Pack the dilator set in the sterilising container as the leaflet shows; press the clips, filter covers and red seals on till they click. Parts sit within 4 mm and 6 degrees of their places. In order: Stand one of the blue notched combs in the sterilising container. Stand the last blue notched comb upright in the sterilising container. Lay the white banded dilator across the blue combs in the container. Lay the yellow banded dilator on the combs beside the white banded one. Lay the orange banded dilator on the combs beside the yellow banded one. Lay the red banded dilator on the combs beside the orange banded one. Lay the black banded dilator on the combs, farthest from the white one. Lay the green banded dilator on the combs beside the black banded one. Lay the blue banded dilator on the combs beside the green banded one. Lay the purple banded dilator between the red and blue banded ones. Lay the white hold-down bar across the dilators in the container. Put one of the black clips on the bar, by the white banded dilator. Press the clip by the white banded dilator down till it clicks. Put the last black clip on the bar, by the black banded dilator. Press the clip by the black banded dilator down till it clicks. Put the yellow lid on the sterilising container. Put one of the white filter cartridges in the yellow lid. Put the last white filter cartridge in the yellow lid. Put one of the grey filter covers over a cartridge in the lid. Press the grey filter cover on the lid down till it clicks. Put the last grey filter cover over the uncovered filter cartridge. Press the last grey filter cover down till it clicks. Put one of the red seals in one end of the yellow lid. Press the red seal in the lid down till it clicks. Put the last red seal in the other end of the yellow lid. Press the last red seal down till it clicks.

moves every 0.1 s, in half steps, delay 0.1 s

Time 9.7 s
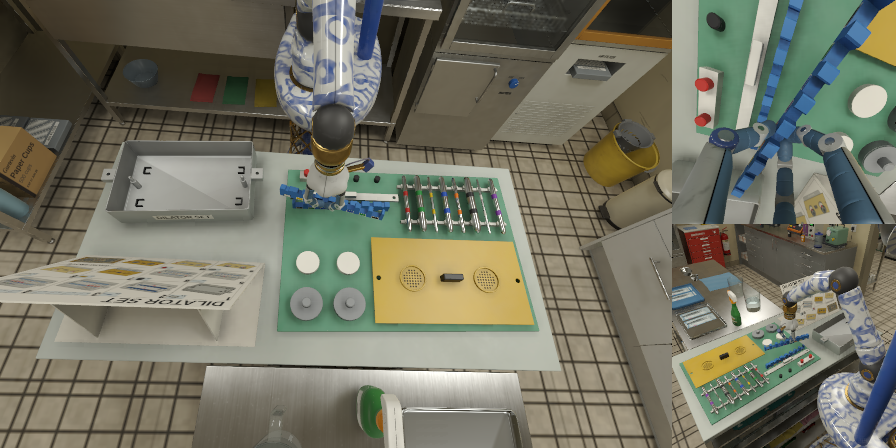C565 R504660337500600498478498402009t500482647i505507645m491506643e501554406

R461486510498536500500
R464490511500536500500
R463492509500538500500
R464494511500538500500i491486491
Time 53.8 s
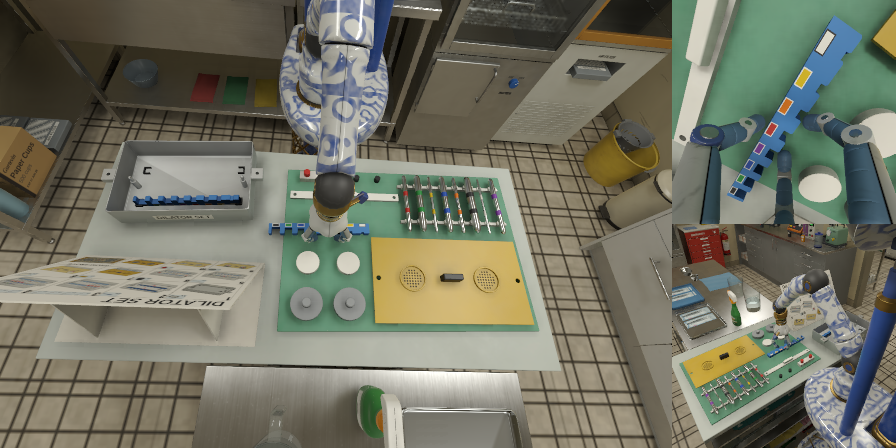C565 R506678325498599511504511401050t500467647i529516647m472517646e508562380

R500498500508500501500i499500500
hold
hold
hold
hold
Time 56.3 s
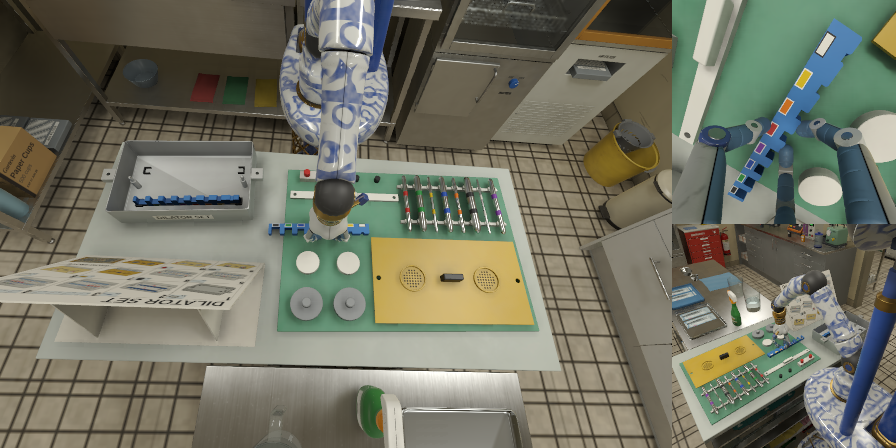C565 R505678325498599512505512401031t500474646i518513645m482513645e507562380

R500496510463500499500
R500496510463500498500
R498496513465500498500
R498498513465500498500
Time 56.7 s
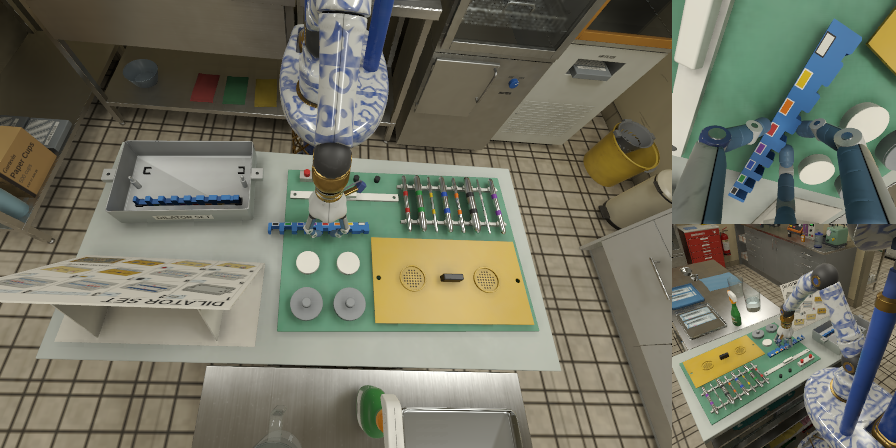C565 R505677327500599484505484401031t500474646i518514645m483514645e506554391

R498498513465500500500
R498498511467500500500
R497498509469500499500
R497498509482500499500t500505498i499496499m500496499
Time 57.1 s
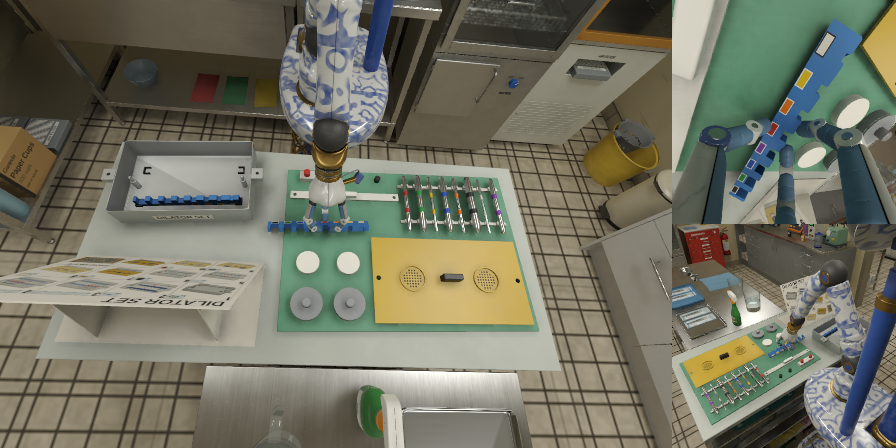C565 R505676329501591459505459409031t500475646i518514645m483514645e504549397

R499498508t500500499i504499501m495499501
R501498506t500496500i507501502m492501502
R501498508t500494501i508501502m491501502
R499500508i507501501m492501501
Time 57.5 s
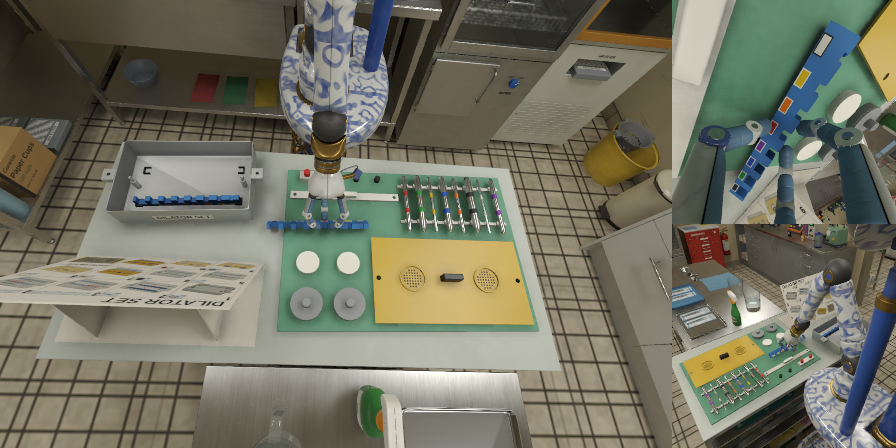C565 R505675330501587451505451413034t500474646i520514646m480514645e502548399

R499500508i506501501m495501501
R499498508i504500500
R499498508m499500500
R499498506i500499500m501499500
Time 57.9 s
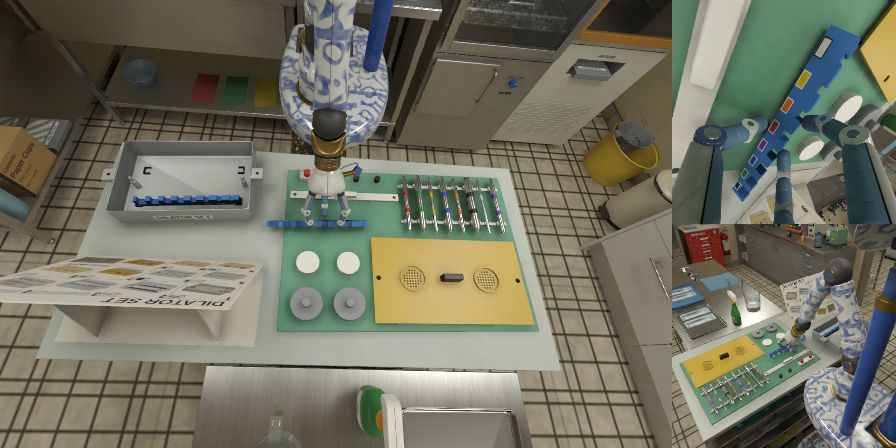C565 R505675332501587452505452413046t500470647i528516647m472516647e502548400

R499498506i498500500m502499500
R499498508
R499496506i498500500
R501494506
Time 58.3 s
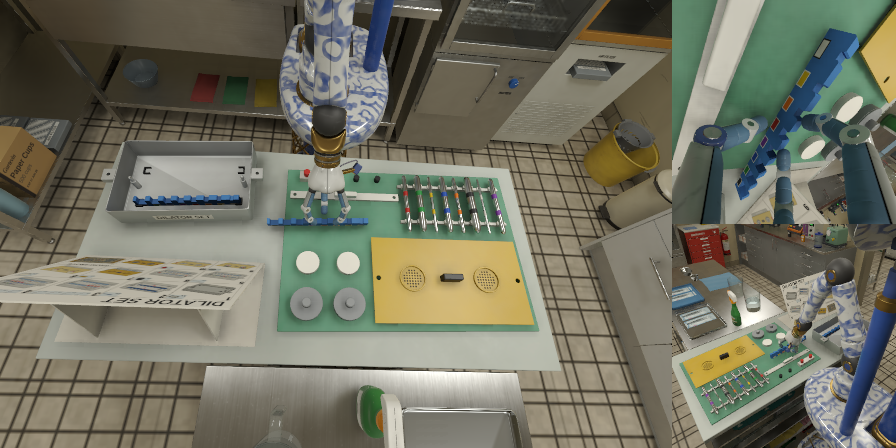C565 R505674334501587452505452413045t500470647i527515647m473515647e502547402

R501492504
R500484502
R500476500
R500472500
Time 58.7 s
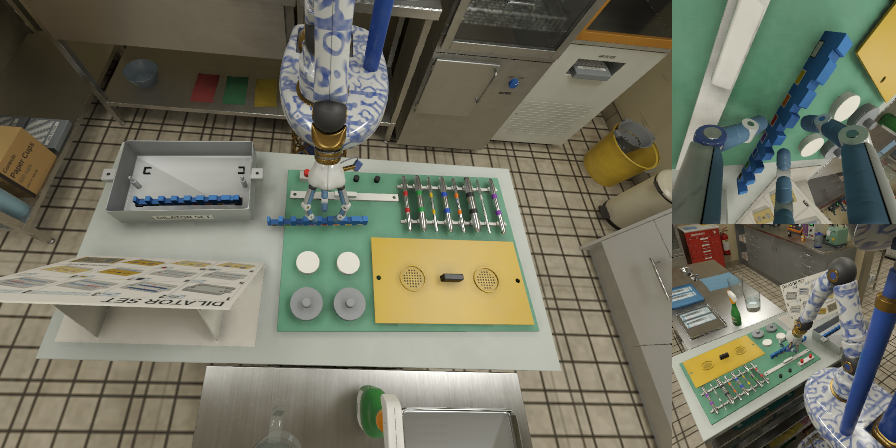C565 R505672335501588452505452413044t500470647i526515647m474515647e502546405

R498472500
R500482500
R500494500
hold
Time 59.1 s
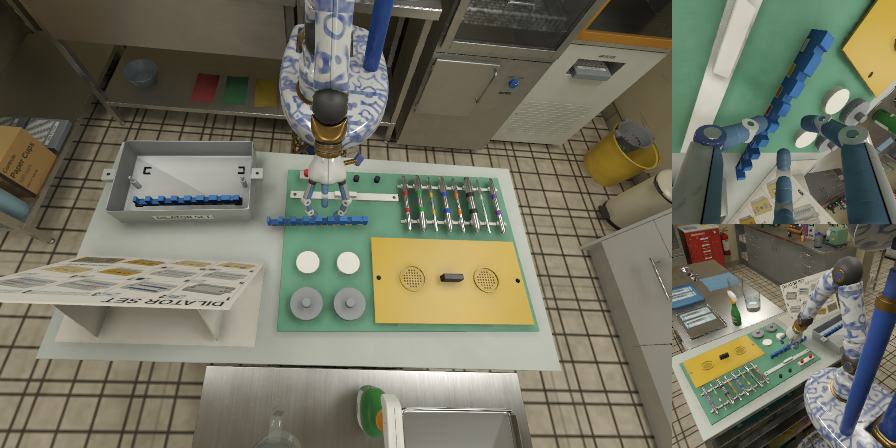C565 R505667335501587452505452413044t500470647i526515647m474515647e503544410

hold
hold
R497492496508500501500t500505500i495497500m505498500
R497484492516498501500
R498486488525498502500t500505500
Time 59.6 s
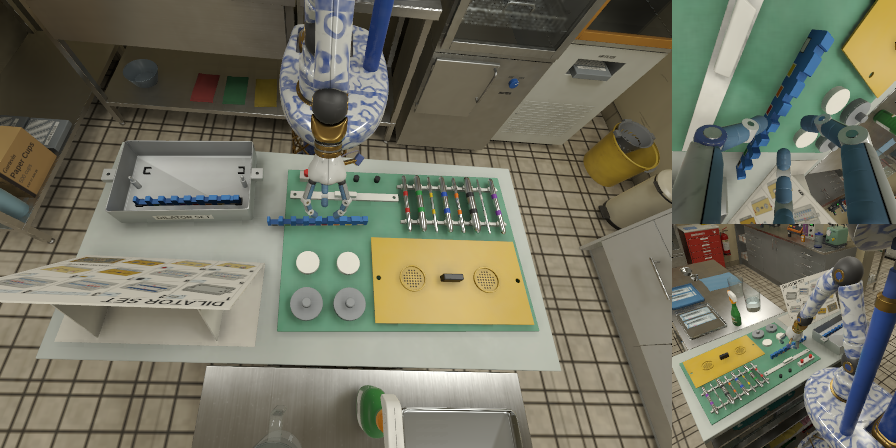C565 R505666335501589454505454411042t500471647i525515647m475514647e503544410

R496494487533500500500t500503499i496497498m505497498
R494498487535500502500t500501500i499499500m501499500
R494500489535500502500
R496502491533500502500
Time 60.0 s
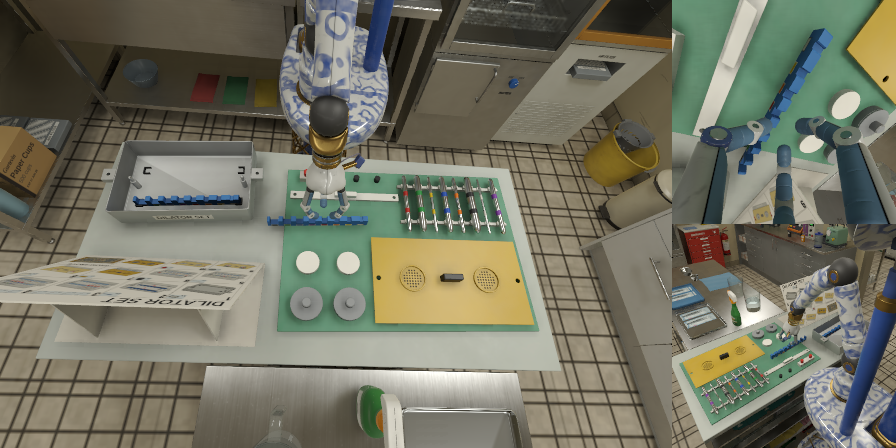C565 R504665333500597475506475403031t500476646i520511646m480512646e505546406

R496508491531500503500
R497518492522500500500
R497524494512500500500
R500516500
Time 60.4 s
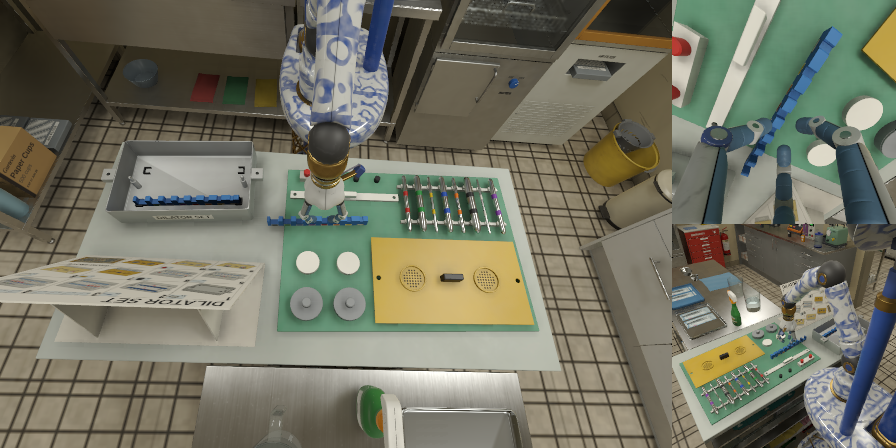C565 R503667331499600497506497400032t500476647i521512647m479512647e506551395

R500506500
hold
hold
hold
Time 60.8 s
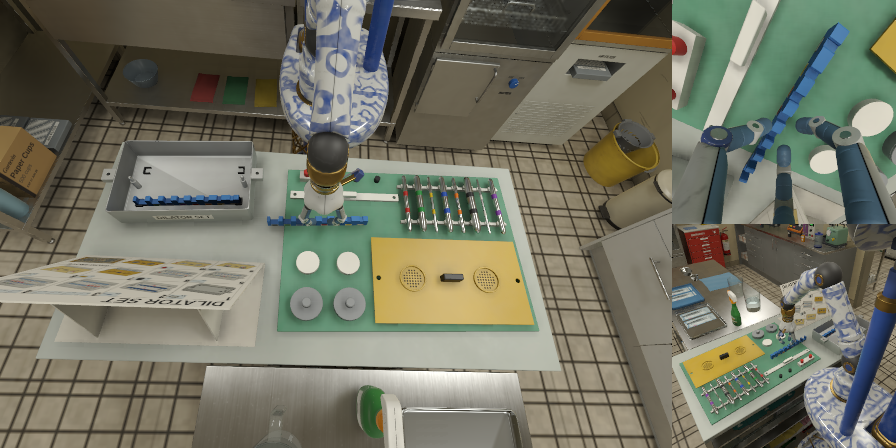C565 R502669331499600499506499400032t500476647i521512647m479512647e506552393

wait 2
R500518500
R500536500502500500500
R500540500
R500534500
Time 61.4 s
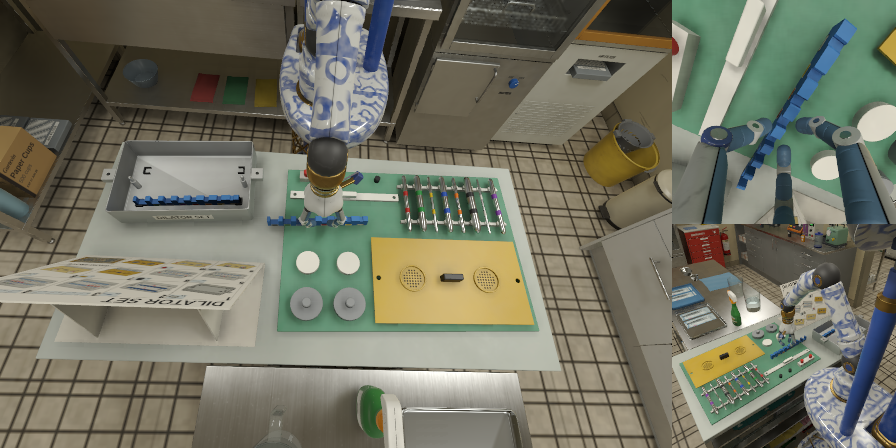C565 R502673331499600500506500400032t500476647i521512647m479512647e506554390

R500520500
hold
hold
Rt500503500i497499500m503498500
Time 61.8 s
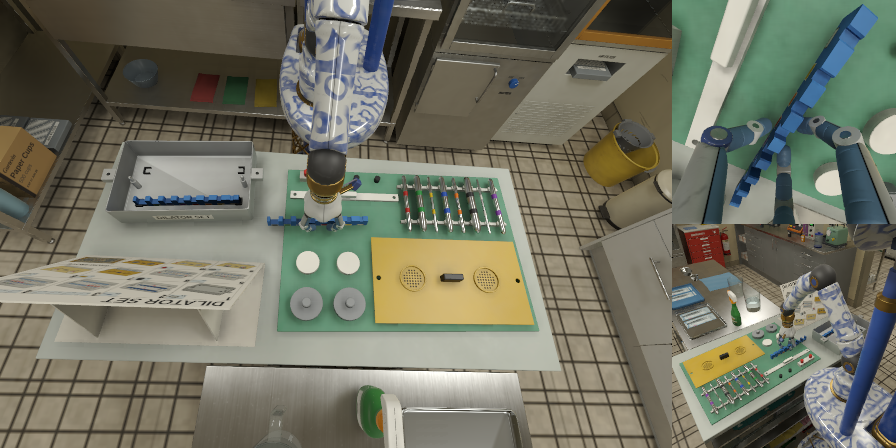C565 R502678331499600500506500400032t500476647i521512647m479512647e506556387

Rt500505500i495497500m505497500
Rt500505500m505497500
Rt500505500i495497500m505497500
Rt500505500i495497500m505497500
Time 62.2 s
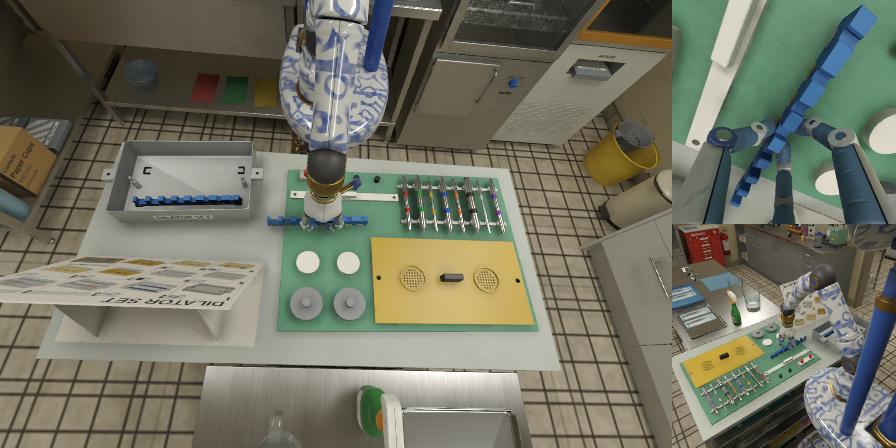C565 R502678331499600500506500400022t500480647i517509647m483509647e506556387

Rt500500499i495497500m505497500
Rt500499499i494497499m501499499
Ri494496499
Ri494496499
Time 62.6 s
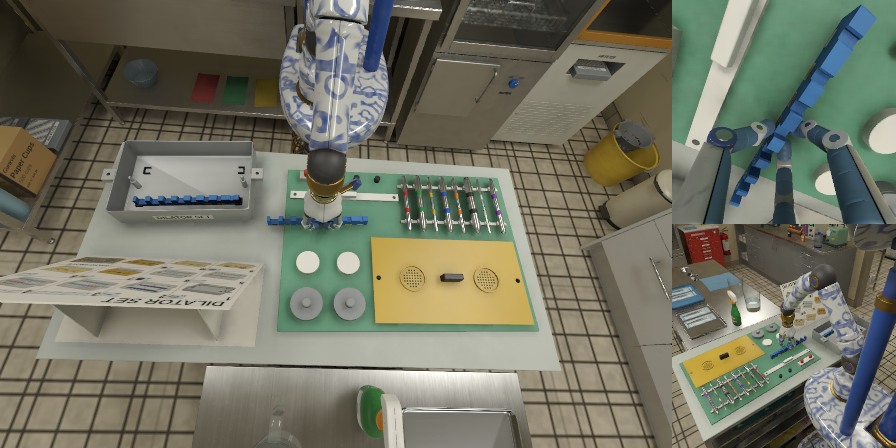C565 R502678331499600500506500400017t500480647i512508647m487508647e506556387

Ri494496499
Ri494496499
Rt500501500
Rt500506498i493495495m506497497
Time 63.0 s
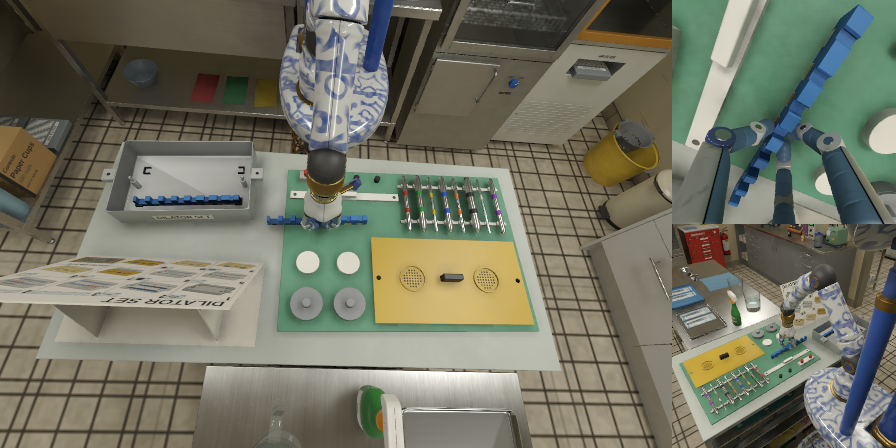C565 R502678331499600500506500400015t500479647i508506648m486508646e506556387

Rt500511496i488491491m512493494
Rt500514494i484489488m516491491
Rm511493493
Rt500515493m510494494
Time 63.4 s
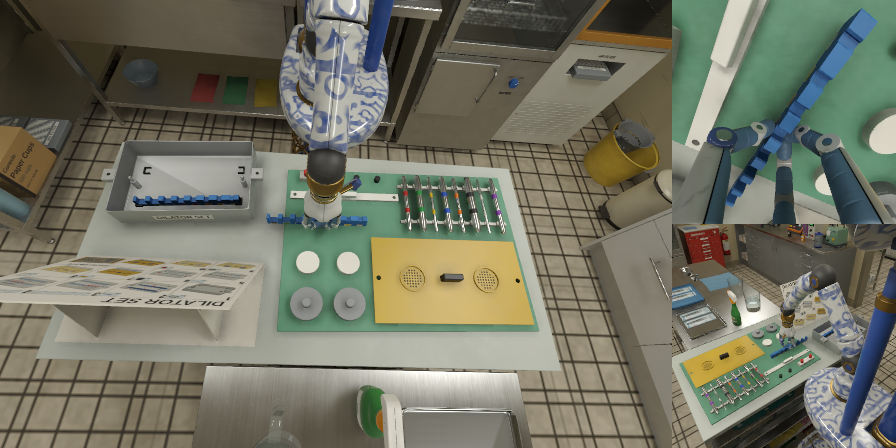C565 R502678331499600500506500400008t500480647i504505646m492505644e506556387

Ri487489490m511493493
hold
R500496500
R500476500
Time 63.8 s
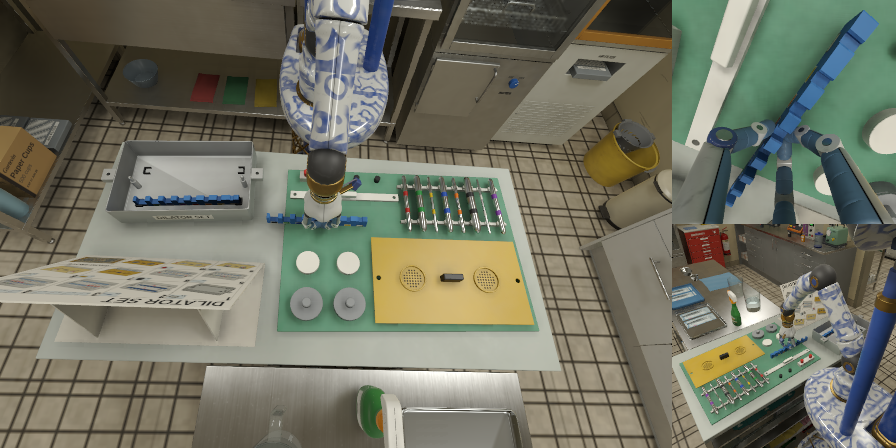C565 R502678331499600500506500400008t500480647i504505646m492505644e506556387

R498452502
R487428506
R470416512500498500500
R441430525502498500500
